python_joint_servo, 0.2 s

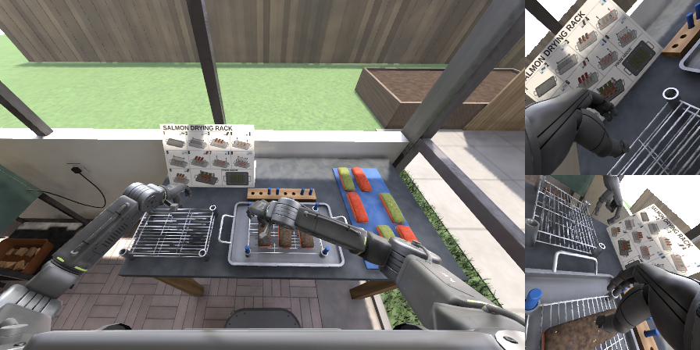R joints 35 28 -68 111 25 -61 28, 429 21 113, 4 4 -100, 70 71 6, 40, tips 12 13 104, 20 65 105, 6 65 105, -8 34 56, -18 33 50. L joints 12 51 -24 102 42 -51 15, 515 310 112, 5 -1 -100, -97 22 -5, 40, tips 12 -13 105, 20 -66 105, 5 -66 106, -8 -34 55, -18 -33 50. Torso joints 875. Base. Head 0 49. Camera 132 1 702, 66 0 -75, 0 -100 0
right.servo_j([0.609, 0.493, -1.185, 1.941, 0.430, -1.062, 0.495])
right.gripper.move(0.040)
right.move_thumb(0.012, 0.013, 0.104)
right.move_index(0.020, 0.065, 0.105)
right.move_middle(0.006, 0.065, 0.105)
right.move_ring(-0.008, 0.034, 0.056)
right.move_little(-0.018, 0.033, 0.050)
left.servo_j([0.202, 0.893, -0.417, 1.773, 0.729, -0.887, 0.256])
left.gripper.move(0.040)
left.move_thumb(0.012, -0.013, 0.105)
left.move_index(0.020, -0.066, 0.105)
left.move_middle(0.005, -0.066, 0.106)
left.move_ring(-0.008, -0.034, 0.055)
left.move_little(-0.018, -0.033, 0.050)
torso.move(0.875)
base.move(0.000, 0.000, 0.000)
head.move(0.000, 0.849)

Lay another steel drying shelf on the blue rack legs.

right.servo_j([0.606, 0.336, -1.247, 1.897, 0.368, -1.118, 0.495])
right.move_thumb(0.013, 0.014, 0.104)
right.move_index(0.020, 0.064, 0.105)
right.move_middle(0.005, 0.065, 0.105)
right.move_little(-0.017, 0.033, 0.050)
left.servo_j([0.166, 0.995, -0.371, 1.678, 0.896, -0.788, 0.140])
left.move_little(-0.017, -0.033, 0.050)
